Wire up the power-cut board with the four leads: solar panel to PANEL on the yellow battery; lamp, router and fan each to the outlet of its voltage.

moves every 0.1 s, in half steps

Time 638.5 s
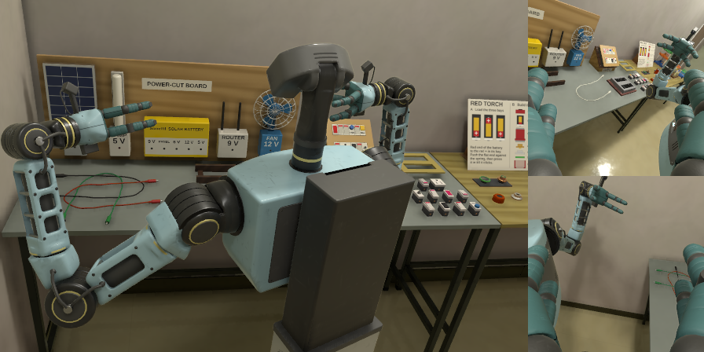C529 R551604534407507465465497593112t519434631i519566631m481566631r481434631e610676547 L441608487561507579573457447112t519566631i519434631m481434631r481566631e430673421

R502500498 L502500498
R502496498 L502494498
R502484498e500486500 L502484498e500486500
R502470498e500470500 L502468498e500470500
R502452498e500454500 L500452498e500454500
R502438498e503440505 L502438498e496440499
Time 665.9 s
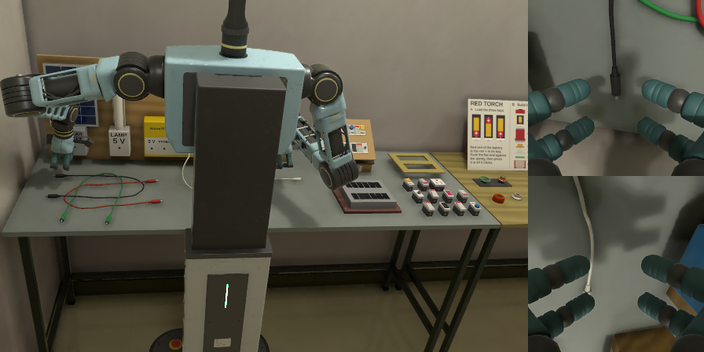C529 R538706636497597526469475592036t519474611i519526611m481526611r481474611e574664555 L355709604483597516515518403036t519526611i519474611m481474611r481526611e368619528

R585518501490534500500
R563512501
R537506499
hold
hold
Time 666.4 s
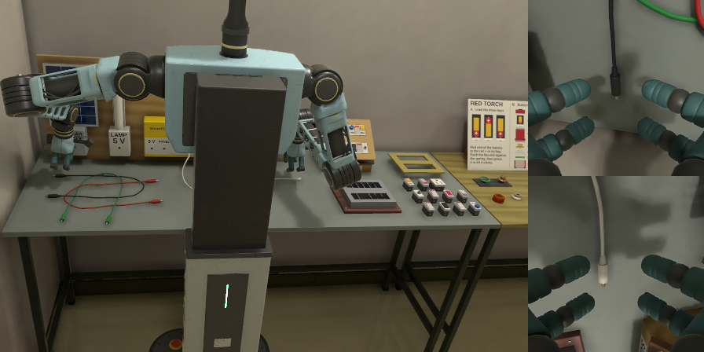C529 R550709636501598521483479596036t519474611i519526611m481526611r481474611e576663553 L355709604483597515515518403036t519526611i519474611m481474611r481526611e368619528

hold
R502500498
hold
R502502498t500504498i500496498m500496498r500504498
R502508498498500502500t500501499i500498499m500498499r500502499
R503516496493500503500t500505497i500492496m500492496r500508496
R501530494480502507500t500505499i500497499m500496499r500504499
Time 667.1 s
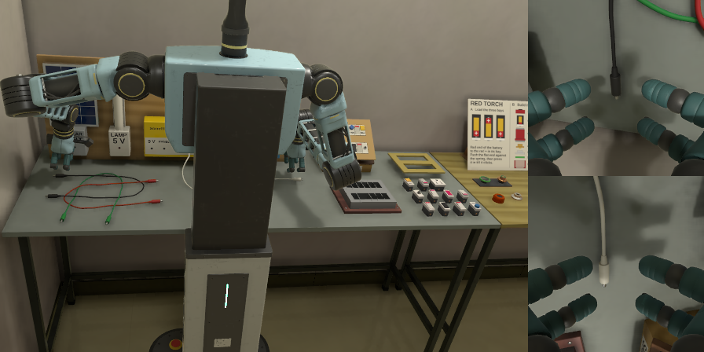C529 R550710636500598520483480597031t519476610i519524610m481523609r481477609e576663554 L355709604483597516515518403036t519526611i519474611m481474611r481526611e368619528

R501546494470504511500i500495500m500495500r500505500
R501558494466506510500i500498500m500498500r500502500
R501566494470504509500t500504498i500493497m500493497r500507497
R501558496t500504500i500496500m500496500r500504500
R501544496t500504501i500496501m500496501r500504501
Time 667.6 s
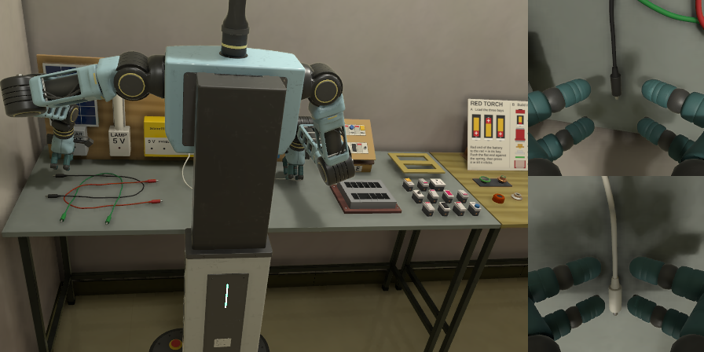C529 R550721635495600501486498599017t519483608i519516607m481516607r481484607e573664560 L355709604483597515515518403036t519526611i519474611m481474611r481526611e368619528

R501524496496500501500t500504502i500497502m500497502r500503502
Rt500504501i500496501m500496501r500504501
Rt500505500i500495500m500496501r500504501
R502506498t500506500i500495500m500498501r500504501
Rt500505500i500495500m500501501r500499501
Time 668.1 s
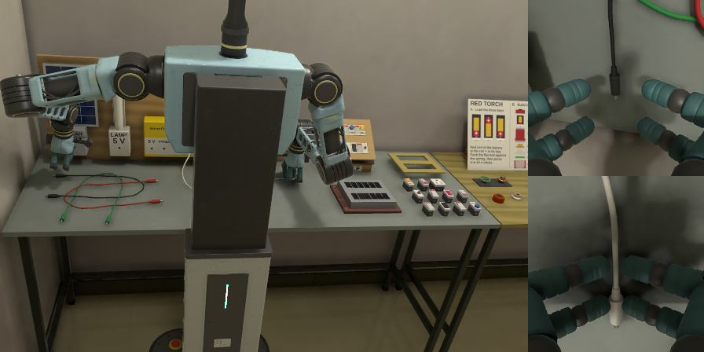C529 R550723635495600499486500599006t519489609i519511609m481512608r481488608e572664561 L355709604483597516515518403036t519526611i519474611m481474611r481526611e368619528

Rt500505500i500495500m500502501r500498501
Rt500505500i500495500
Rt500506499i500495499
Rt500501499i500498499m500501501r500499501
Rt500505495i500492493m500493496r500507496
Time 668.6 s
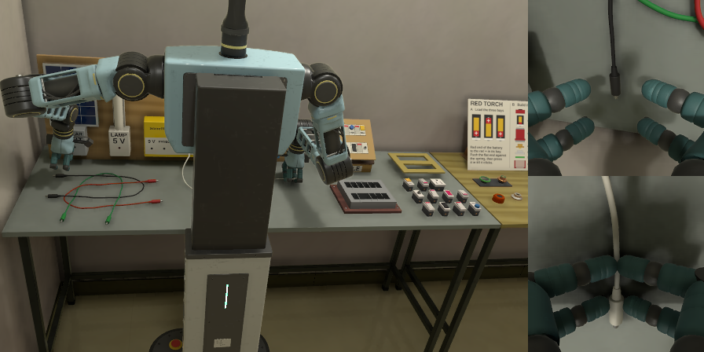C529 R550723635495600499486500599000t519494610i519508610m481513608r481487608e572664561 L355709604483597516515518403036t519526611i519474611m481474611r481526611e368619528

Rt500509492i500485488m500487491r500513491
Rt500512489i500482484m500483487r500517487
Rt500511491m500485489r500515489
Ri500484486
R502500498
R503492496
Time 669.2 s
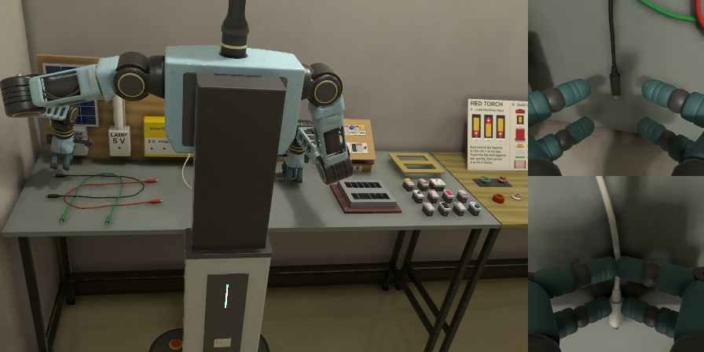C529 R550723635495600499486500599000t519495608i519506608m481511606r481490606e572664561 L355709604483597516515518403036t519526611i519474611m481474611r481526611e368619528

R503478494502498500500
R501456492504494503500
R496438491505484505500
R490436490511462508500
R484442489516438511500
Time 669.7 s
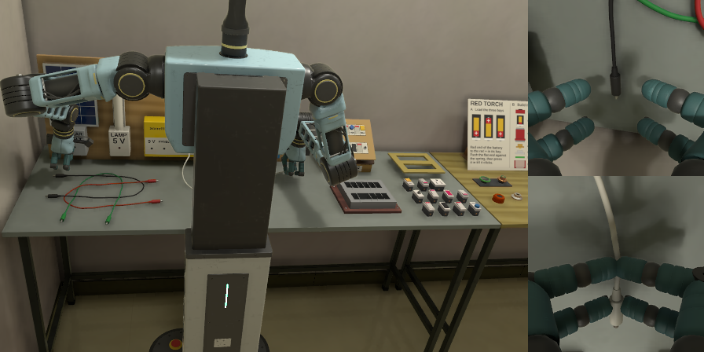C529 R549714634492600503474495597000t519495608i519506608m481511607r481490607e575663559 L355709604483597515515518403036t519526611i519474611m481474611r481526611e368619528

R480454488518420513500
R475464491519412516500
R475472493519408518500
R472476495517408519500
R472480497519408520500e529482509
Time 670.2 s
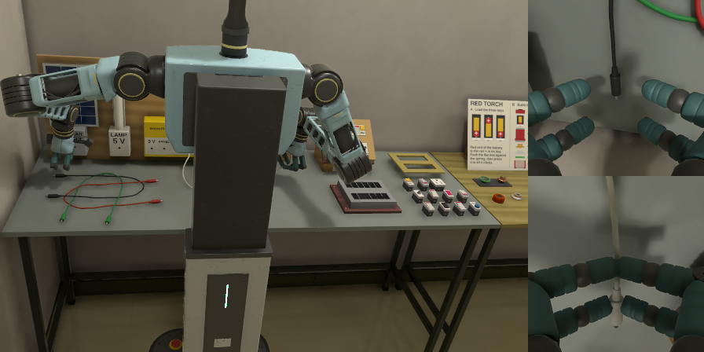C529 R543708632478597506426479564000t519495608i519506608m481511607r481490607e584659558 L355709604483597515515518403036t519526611i519474611m481474611r481526611e368619528

R472484499518408522500e524484515
R473488501520408526500e519486518
R473490503519408532500
R472494507518412536500
R469494515517418540500
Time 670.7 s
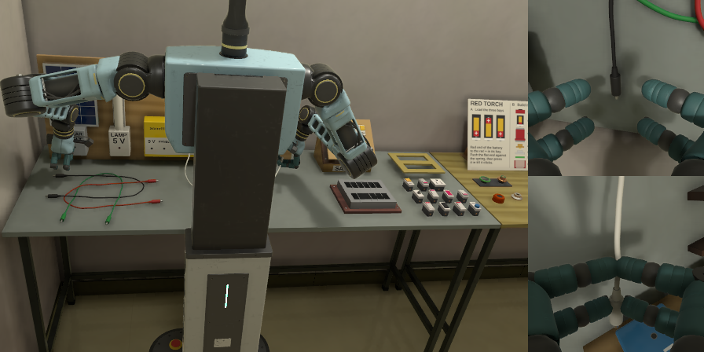C529 R538706633460592500409461512000t519495608i519506608m481511607r481490607e588656562 L355709604483597516515518403036t519526611i519474611m481474611r481526611e368619528

R468498529512434537500
R468500543508452532500
R474500544504472521500
R483500538
R492500523
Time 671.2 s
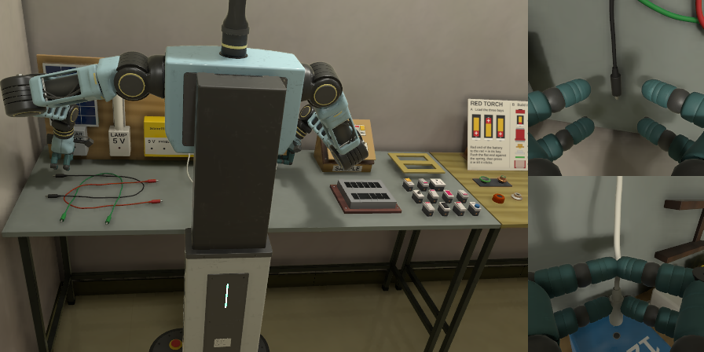C529 R531706640445583489419444481000t519495608i519506608m481511607r481490607e583656572 L355709604483597515515518403036t519526611i519474611m481474611r481526611e368619528

hold
hold
hold
hold
R499500504
R499498508
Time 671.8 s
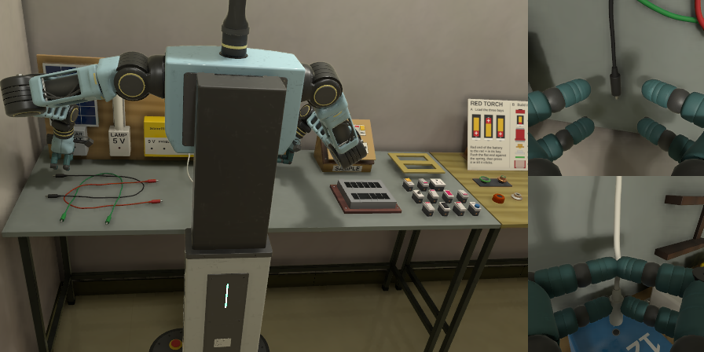C529 R531706642445583489420444481000t519495608i519506608m481511607r481490607e582656574 L355709604483597515515518403036t519526611i519474611m481474611r481526611e368619528

R500498510
R500498510
R500500510
R499500508
R499500506
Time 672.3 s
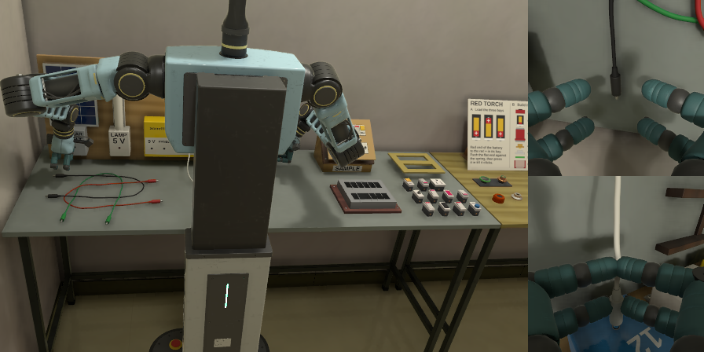C529 R530706644445583489420444481000t519495608i519506608m481511607r481490607e581655576 L355709604483597515515518403036t519526611i519474611m481474611r481526611e368619528

R499502506
R499502506
R499500506
R501498506
R501498506
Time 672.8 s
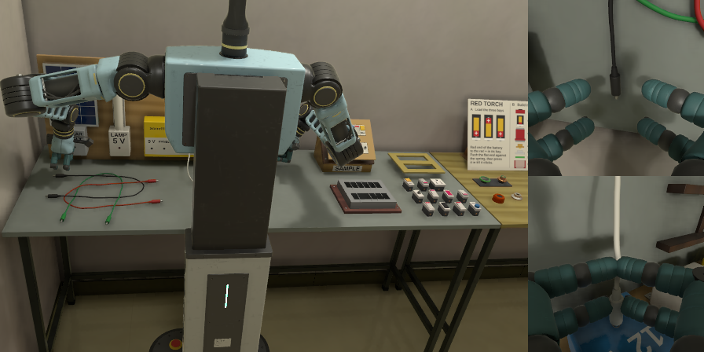C529 R530706645445583489419444481000t519495608i519506608m481511607r481490607e580655577 L355709604483597516515518403036t519526611i519474611m481474611r481526611e368619528

hold
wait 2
R499498504
hold
R499498508
R498498510
